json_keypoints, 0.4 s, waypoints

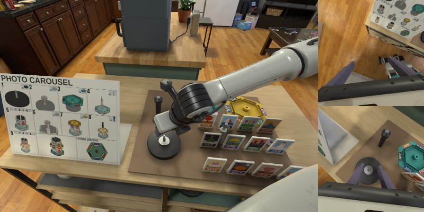R 446 -210 894, 44 0 -90, 0 -100 0, 52. L 403 362 1175, 0 0 -100, 0 -100 0, 128. Base. Head -26 44. Camera 144 -36 1350, 65 -32 -69, -44 -90 0
{"right": {"points": [393.8, -210.8, 1001.6, 446.2, -174.1, 893.8, 446.2, -246.5, 893.5]}, "left": {"points": [402.6, 362.5, 1295.3, 402.6, 288.5, 1175.3, 402.6, 436.5, 1175.3]}, "base": [0.0, 0.0, 0.000], "head": [-0.454, 0.767]}

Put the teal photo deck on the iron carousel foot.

{"right": {"points": [434.5, -274.4, 1040.4, 475.6, -239.7, 927.6, 469.6, -308.9, 925.5]}, "left": {"points": [402.6, 362.4, 1295.4, 402.6, 288.4, 1175.4, 402.6, 436.4, 1175.4]}, "base": [-0.2, 0.0, 0.000]}
